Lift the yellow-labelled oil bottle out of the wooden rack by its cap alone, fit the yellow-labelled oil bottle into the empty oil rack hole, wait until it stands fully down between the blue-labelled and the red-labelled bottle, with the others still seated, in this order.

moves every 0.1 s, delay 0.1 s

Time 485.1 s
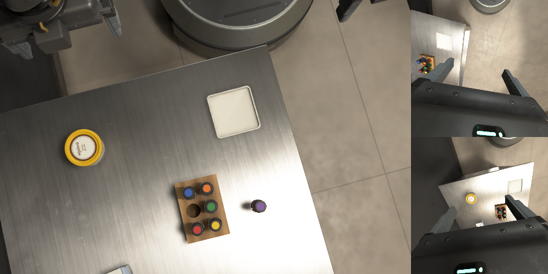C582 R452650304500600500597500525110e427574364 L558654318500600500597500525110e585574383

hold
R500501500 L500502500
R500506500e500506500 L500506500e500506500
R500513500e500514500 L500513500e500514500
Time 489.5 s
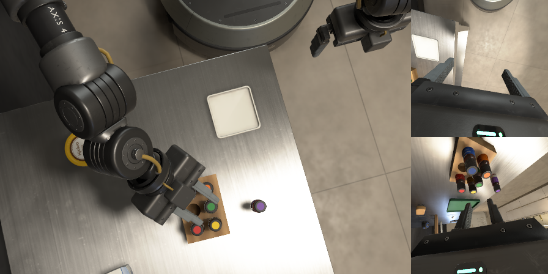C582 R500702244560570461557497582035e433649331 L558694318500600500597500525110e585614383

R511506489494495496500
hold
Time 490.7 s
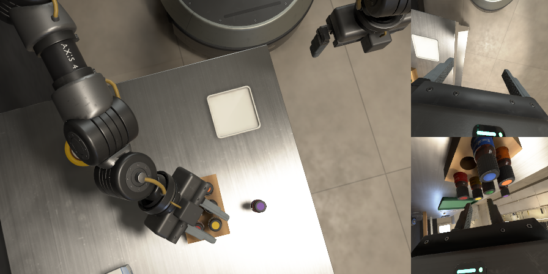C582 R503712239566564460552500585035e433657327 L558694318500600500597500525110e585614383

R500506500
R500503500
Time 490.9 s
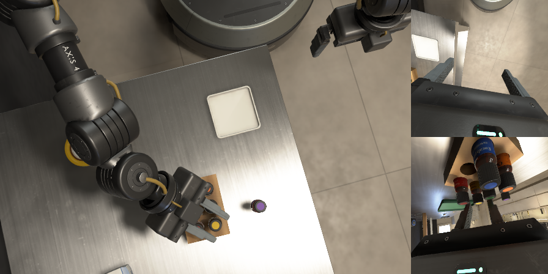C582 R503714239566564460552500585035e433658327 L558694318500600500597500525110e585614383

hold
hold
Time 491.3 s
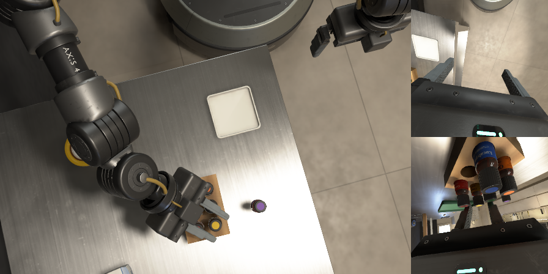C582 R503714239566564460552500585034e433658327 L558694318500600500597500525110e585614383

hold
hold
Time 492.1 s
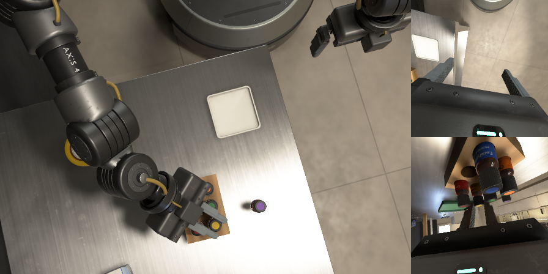C582 R503714239566564460552500585021e433658327 L558694318500600500597500525110e585614383

R500473500
R500466501
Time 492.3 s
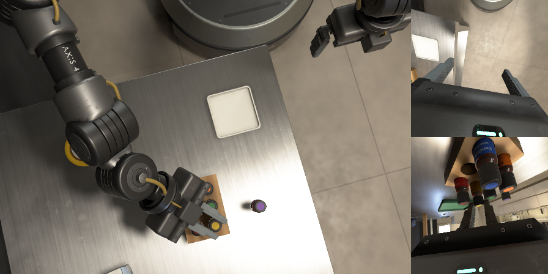C582 R503711239566564460552500585021e433655328 L558694318500600500597500525110e585614383

R500462501
R498464502
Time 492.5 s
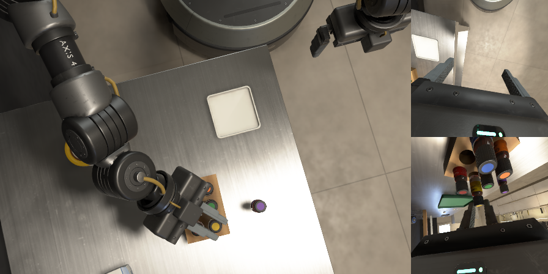C582 R502704239566564460552500585021e433652329 L558694318500600500597500525110e585614383

R490473506
R481483511
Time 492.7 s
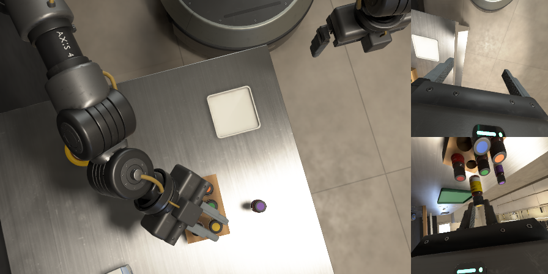C582 R502697240566564460552500585021e433649331 L558694318500600500597500525110e585614383

R476493514
R478499513
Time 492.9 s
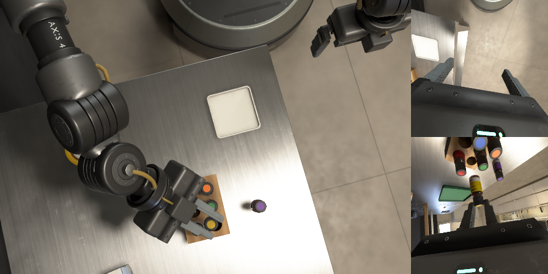C582 R498695242566564460552500585021e428647333 L558694318500600500597500525110e585614383

R485502510
R492503506
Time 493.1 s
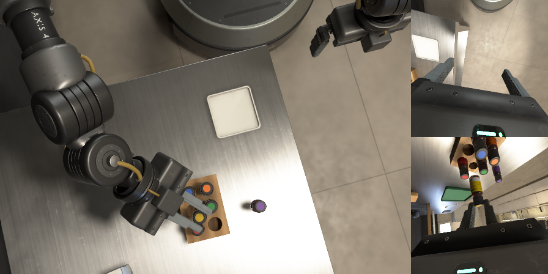C582 R494695244566564460552500585021e425647335 L558694318500600500597500525110e585614383

hold
hold
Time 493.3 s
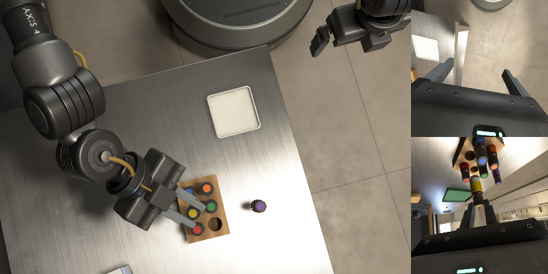C582 R493695245566564460552500585021e424647336 L558694318500600500597500525110e585614383

hold
R500512500
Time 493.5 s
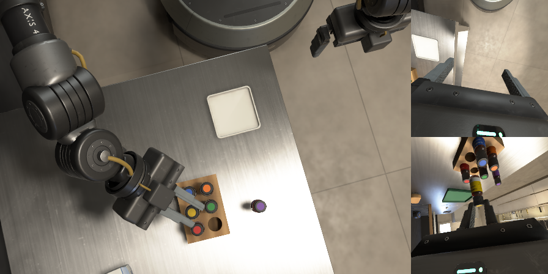C582 R492695245566564460552500585021e424647336 L558694318500600500597500525110e585614383

R499525500
R499533500
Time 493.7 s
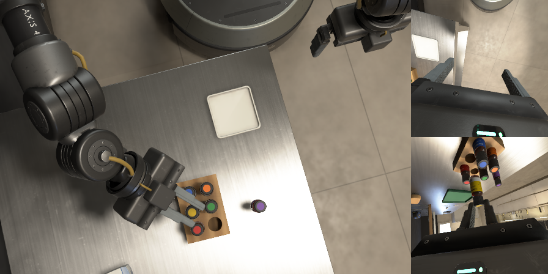C582 R492700245566564460552500585021e423649335 L558694318500600500597500525110e585614383

R500530500
R500524500
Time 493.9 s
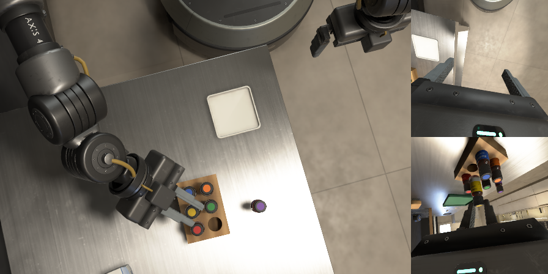C582 R492706245566564460552500585021e423652334 L558694318500600500597500525110e585614383

R500517500
R500514500
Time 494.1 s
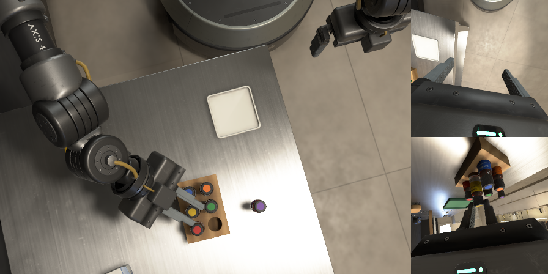C582 R492710245566564460552500585021e422654333 L558694318500600500597500525110e585614383

R500513500
R500511501
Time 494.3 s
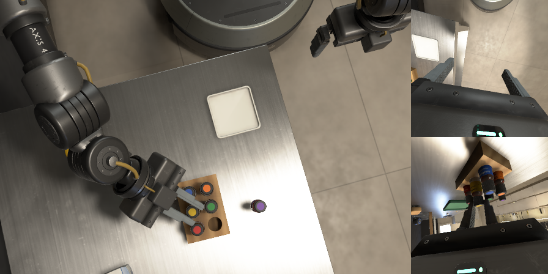C582 R492712245566564460552500585021e422655333 L558694318500600500597500525110e585614383

R500508501
R500504500
